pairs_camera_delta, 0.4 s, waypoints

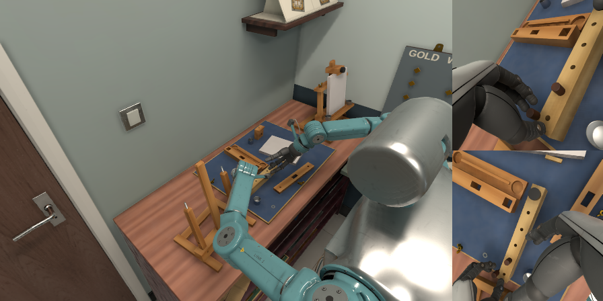R 179 59 1079, -87 49 8, 30 39 87, 96, tips 15 -12 123, 23 102 126, 6 106 125. L 59 159 1111, 6 77 64, 33 59 -74, 25, tips 15 -27 125, 23 -67 125, 6 -67 125. Base. Camera 1696, -6 -77 -64

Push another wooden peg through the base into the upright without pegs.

R: position x=+1 y=+1 z=+1 thumb thumb_x=+0 thumb_y=+0 thumb_z=+1 index index_x=+0 index_y=+4 index_z=-2 middle middle_x=+0 middle_y=+0 middle_z=+0 | L: position x=+0 y=+1 z=+1 rotation rx=+0.1 ry=-0.3 rz=+0.4 grip=-12 thumb thumb_x=+0 thumb_y=-8 thumb_z=+0 index index_x=+0 index_y=+7 index_z=+0 middle middle_x=+0 middle_y=+6 middle_z=+0 | base forward=+0 left=+0 turn_left=+0.0
